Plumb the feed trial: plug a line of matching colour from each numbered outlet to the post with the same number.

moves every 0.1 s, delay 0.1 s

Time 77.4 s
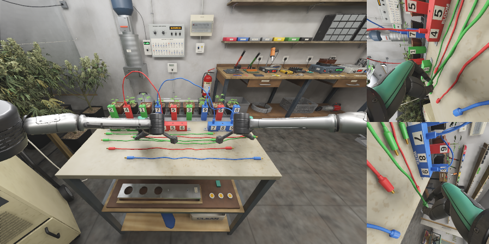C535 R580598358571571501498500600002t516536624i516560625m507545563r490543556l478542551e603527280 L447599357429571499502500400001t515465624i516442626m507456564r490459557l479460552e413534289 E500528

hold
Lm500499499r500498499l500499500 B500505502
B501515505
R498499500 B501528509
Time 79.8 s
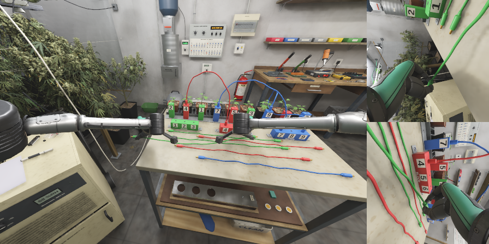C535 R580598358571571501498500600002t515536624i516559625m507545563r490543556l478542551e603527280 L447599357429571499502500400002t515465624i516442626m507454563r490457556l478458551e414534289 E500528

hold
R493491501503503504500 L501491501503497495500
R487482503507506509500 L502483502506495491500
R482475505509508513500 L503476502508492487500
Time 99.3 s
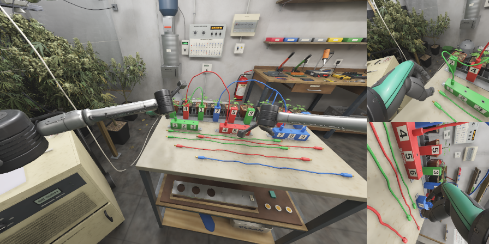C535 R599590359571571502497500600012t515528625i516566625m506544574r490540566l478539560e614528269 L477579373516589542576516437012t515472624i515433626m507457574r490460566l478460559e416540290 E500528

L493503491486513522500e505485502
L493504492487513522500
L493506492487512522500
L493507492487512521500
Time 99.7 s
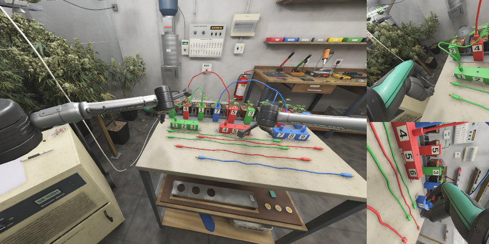C535 R599590359571571501497500600012t515528625i516566625m506544574r490540566l478539560e614528269 L472581368493597523556523421012t515472624i515433626m507457574r490460566l479461559e416535290 E500528

L492509491487512521500
L492510491487513522500
L492510491487513522500e509493503
L492510491487513521500e509493503
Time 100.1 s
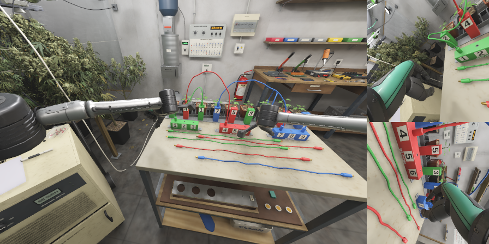C535 R599590359571571501497500600012t515528625i516566625m506544574r490540566l478539560e614528269 L468585363467594508534520408012t515472624i515434626m507457574r490460566l479461559e419533291 E500528

L492510491487512521500e507496502
L493510491488511520500e507498502
L493510492489510518500e507497502
L494508492490509515500
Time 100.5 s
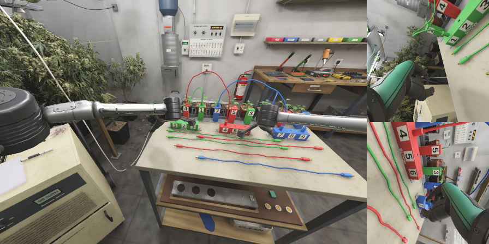C535 R599590359571571502497500600012t515528625i516566625m506544574r490540566l478539560e614528269 L464588360442581500513510401012t515472624i515434626m507457574r490460566l479461559e423531292 E500528

L495506494492507511500
L497502497496504506500
hold
hold
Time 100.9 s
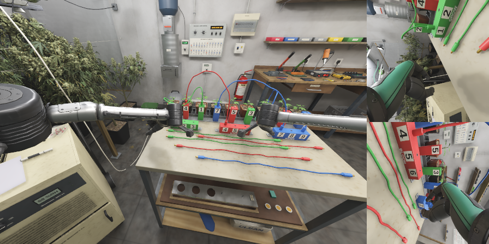C535 R599590359571571502497500600012t515528625i516566625m506544574r490540566l478539560e614528269 L462590357429571499502500400012t515472624i515434626m507457574r490460566l479461559e424530293 E500528

hold
B504500492
B512500476
B521499459
L502502503 B525499451
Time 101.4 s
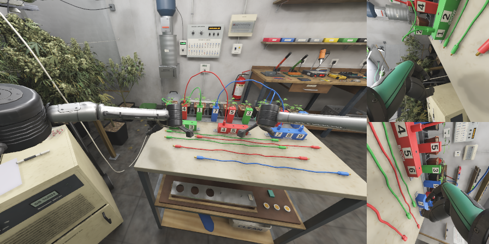C535 R599590360571570502497500600012t515528625i516566625m506544574r490540566l478539560e614528270 L462590357429571499502500400012t515472624i515434626m507457574r490460566l479461559e425530294 E500528

B523499455
B516500469
hold
R498496495501500500500
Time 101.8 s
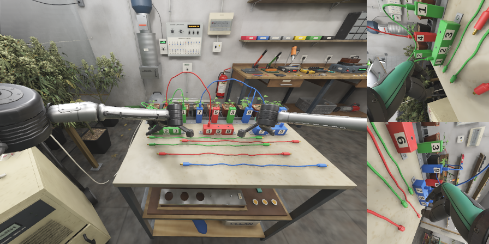C536 R599591359571571501497501600012t515528625i516566625m506544574r490540566l478539560e614527267 L462591357429571498502499400012t515472624i515434626m507457574r490460566l479461559e424530291 E500528

hold
hold
hold
hold
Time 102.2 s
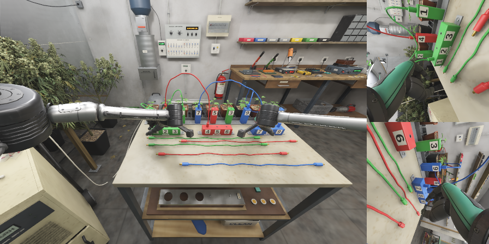C535 R599590359571571502497500600012t515528625i516566625m506544574r490540566l478539560e614528270 L462590357429571499502500400012t515472624i515434626m507457574r490460566l479461559e425530294 E500528

hold
hold
R499512497 L500515498500499500500
R499525497 L501530497500497500500
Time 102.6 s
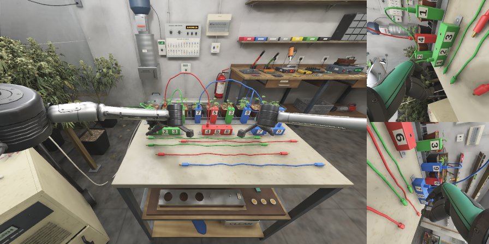C535 R599590359571571502497500600012t515528625i516566625m506544574r490540566l478539560e614528269 L462590357429571499502500400012t515472624i515434626m507457574r490460566l479461559e424530293 E500528

R500532498 L502538497500497500500
R500527499 L502532499500497500500
R499523498500499500500 L501526499
R499518497 L501521498e505509501
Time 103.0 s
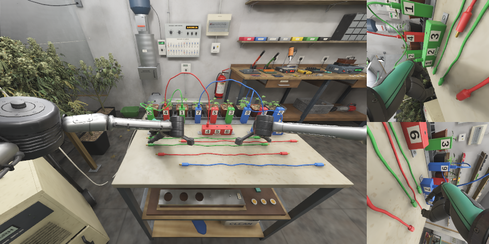C535 R599601358571571501498500600012t515528625i516566625m506544574r490540566l478539560e613531271 L462603356429571496506500400012t515472624i515434626m507457574r490460566l479461559e427537294 E500528

R500514498 L500517499e504505501
R500511499 L500512500
R500507497 L500507500
R500503494
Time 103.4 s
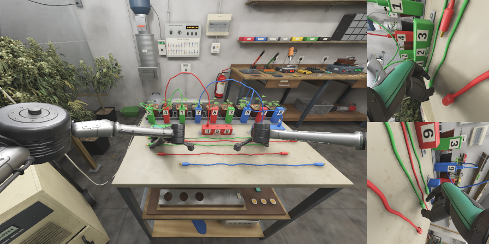C535 R599607358571571502497500600012t515528625i516566625m506544574r490540566l478539560e612533272 L463610356429571495506500400012t515472624i515434626m507457574r490460566l479461559e429540295 E500528

R500501492
R500502493
R500504495 Lt501500501i500501500
R500505498
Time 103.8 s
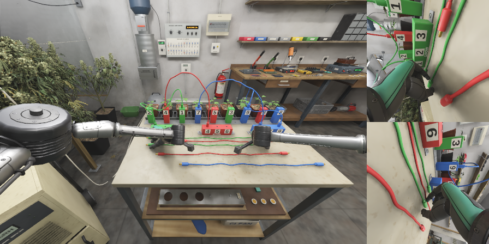C535 R599608355571571502497500600012t515528625i516566625m506544574r490540566l478539560e614534271 L463611356429571496506500400012t514472624i515434626m507457574r490460566l479461559e430541295 E500528

hold
Lt502500500i501501499
Ri499500500
hold
R500501500500501500500t501504500i500497500 Lt502497500i500502500
R500500503500504500500t501506500i501495500 Lt501495500i500503500
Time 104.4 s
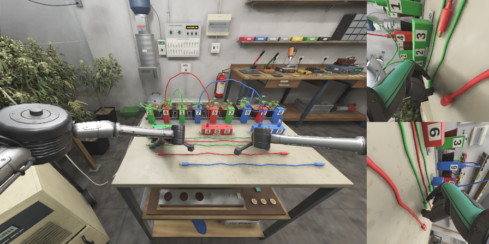C535 R599609355571571502497500600012t514528625i515566625m506544574r490540566l478539560e614534271 L463610356429571495506500400012t514472624i515434625m507456574r490460566l479461559e430541295 E500528

R500499505500508500500t501507500 L499500499
Rt501506500i501494500 Lt501494500i500504501
R499500502500503500500t500506500i500495500 Lt501495500
Rt500502500i500498500 Lt501495500i501505500
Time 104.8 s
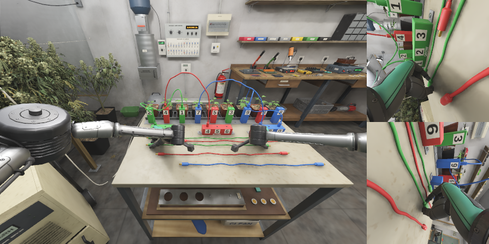C535 R599609356571571497504500600004t515534625i516561626m506544574r490540566l478539560e611535273 L463610355429571495506500400006t514468625i515437625m507456574r490460566l479461559e429540295 E500528

Rt501511496i501490496m500500499r500500499l501500499 Lt500495500i501507500
Rt502520492i503481492m500500497r500500497l501500497 Lt500498499i500504499
Rt502513495i502487495 L500501500t501489496i502513495m500500499r500500498l500500499
Ri502488496m500500497r500500497l501500497 Lt503478491i504523490m500500497r500500497l500500497
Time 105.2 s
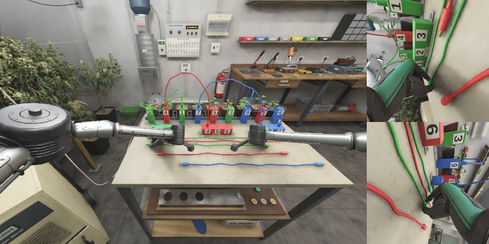C535 R598609356571571497505500600001t515536624i516559625m506544573r490540565l479539559e611535274 L463610355429571496506500400002t514465625i515439627m507456574r490460566l479461559e429540295 E500528

R500499499m500500497r500500497l501500497 L500500500t504471487i506529486
R500494500m500500497 L501495499m500500497r500500497l501499497
R499487500m500500497r500500497l500500498 L501488499m500500497r500500497
R498479500m500500497r500501497l500500498 L502479500t503476490i505525489m500500497l501499498
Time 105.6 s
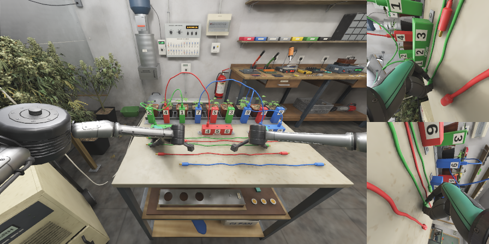C535 R598609355571571496505500600001t515536624i516559625m506544570r490540561l479539555e611534273 L463610355429571496506500400000t515463624i516441626m507456571r490460563l479461557e429540295 E500528

R497475500 L502475500t502485495i503517494m500500497r500500497l500500498
R498482500m500500497r500501498l500501498 L502482500t501488496i502514495m500500497l500500498
Lm500500497r499500497l500500498
Rm500500497r500501498 L500499500m500500497l500499498
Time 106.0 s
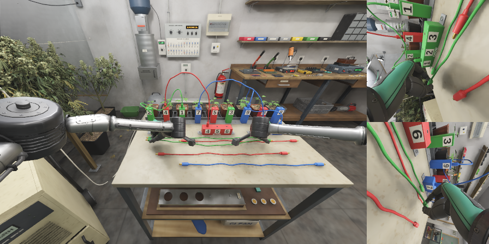C535 R598601356571571497505500600001t515536624i516559625m506544566r490540558l479540553e612532272 L464602356429571496506500400000t515464624i516440626m507456567r491460560l479460554e428537294 E500528

Lm500500497r500499498
R498498500501500501500m500501498r499501499l500501499 L499498500501499499500
R488490500504503505500 L496491500503498495500
R476480500507506510500 L493481501505496489500m500499499r499499499l500499499
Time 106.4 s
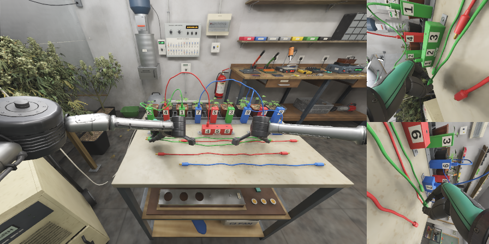C535 R597600356570571497505500600001t515536624i516559625m506545563r490541557l478540552e612532272 L463601355430571495507500400000t515464624i516440626m507456564r490459557l479459552e428536294 E500528

R465473501509508515500r500502499l500501499e496490503 L490474502506495485500e474487491
R459469501510508517500 L488471503507494482500e470488488
R456469502511509519500 L487470508509493480500t502487495r500498499e469490486
R455472503512510520500 L486470513509492478500
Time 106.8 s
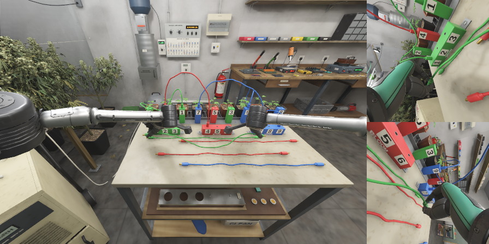C535 R585591356556583500515490598002t515536624i516559625m506545562r490543556l478542551e611528273 L461593357444583498514506401001t515464624i516440626m507455563r490459556l478458551e418533291 E500528

R455476506512511521500 L486473519509491478500
R455479507513511521500 L486476523510491477500
R455482508513511522500 L486479527510491477500
R455483508513511522500 L486480528510492477500
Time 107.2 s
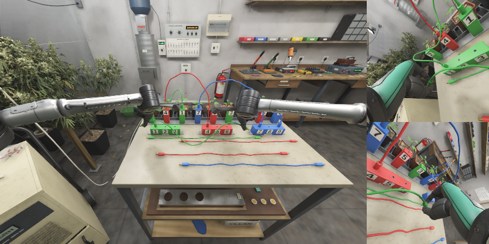C535 R565582358530595509534481592002t515536624i516559625m506545562r490543556l478542550e607527276 L456582364472596505529513405001t515464624i516441626m507455563r490457556l478458551e408532285 E500528

R455483508513511522500 L487480529510492478500
R456483508513512522500 L486481529510492478500t502485495i502515495e489502492
R455483508514511522500 L486481529510492477500t503483494i503518493e491503494
R455484508514511522500 L486481528511492477500t503480493i504520492e492504495
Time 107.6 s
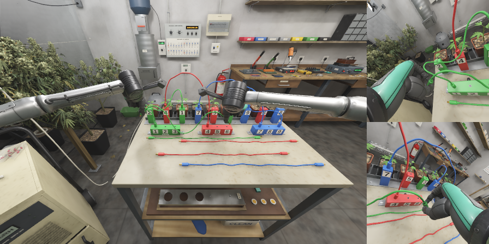C535 R546575362503597524554479581002t515536624i516559625m506545562r490543556l478542550e602527281 L451575376502599517544514412001t515464624i516441626m507455563r490457556l478458551e403533282 E500528

R455486508513511522500 L487484527510491477500t503477491i505523490e494506496
R457488509513511522500 L488486527510492478500t503475490i505526489
R461497512513510521500t501514495i502487495 L489493527510492479500t502482494i504519493
R466506516512510519500t502517494i503484494 L489501527510493480500t502481493i504520492
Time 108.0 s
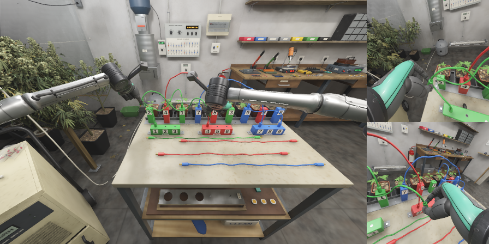C535 R526569366479588542572485568002t515536624i516559625m506545562r490543556l478542550e594529287 L447568388529590532559510420000t515463624i515441625m507455563r490457556l478458551e400535280 E500528

R474514518510508516500t501514495i502487495 L492510525508494482500t503478491i504523490
R480517518508507513500 L494516522507495485500t503475489i503526488
R486517515507505511500 L496517518506495488500t505473488i503528486
R490513511505504508500t502512496i502488496 L497514513505496491500i502528486
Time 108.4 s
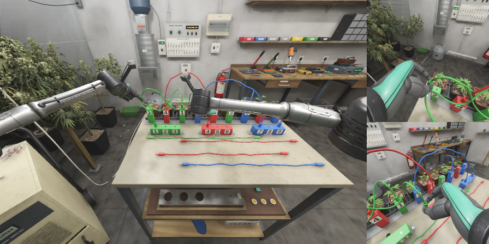C535 R515572372467576556581493558001t515536624i516559625m506545562r490543556l478542550e585535292 L444569398545577544567503426000t513463624i519441626m507455563r490457556l478458551e401541281 E500528

R495507506503502505500 L498508507t508477490i504525488
R498502502 L499502502501499498500t507484495i503517494m500500499
R500500500501500500500t501512496 Lt506488496i502513495
Lt505487496
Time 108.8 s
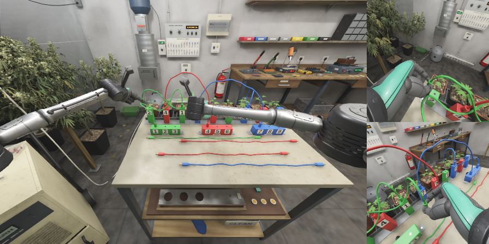C535 R511576377462569562584498554002t515536624i516560625m506545562r490543556l478542550e582539293 L442574403551570551570500429001t513464624i516441625m507455563r490457556l478458551e402544282 E500528

hold
Lt502486496i502513496
L502500499
L508502498500500499500
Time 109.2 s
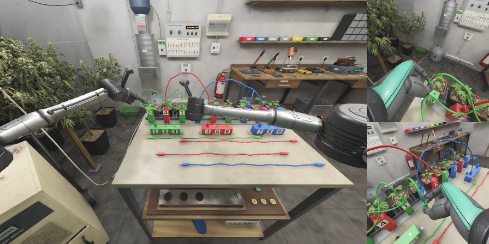C535 R511576377462569562584498554001t515536624i516560625m506545562r490543556l478542550e582539293 L442574403551569551571500429001t515464625i516441625m507455562r490457556l478458551e402544282 E500528

L515505497501500497500
L517507497501500497500e503502502
L515508498500501497500
L509507501
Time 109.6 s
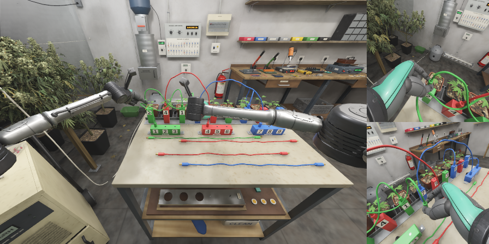C535 R511576377462569562584497554001t515536624i516560625m506545562r490543556l478542550e582539293 L447576402553568551571498429001t515464625i516440626m507455562r490457556l478458551e403545282 E500528

L503508502
L500504502
hold
L500500500t501487495i503514495m500500501
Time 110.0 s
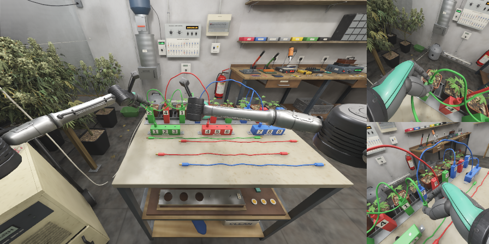C535 R511576377462569562584497554001t515536624i516560625m506545562r490543556l478542550e582539293 L449579403554567551570497429001t515464625i516440626m507455562r490457556l478458551e404546283 E500528

hold
hold
L499501500
L499503501
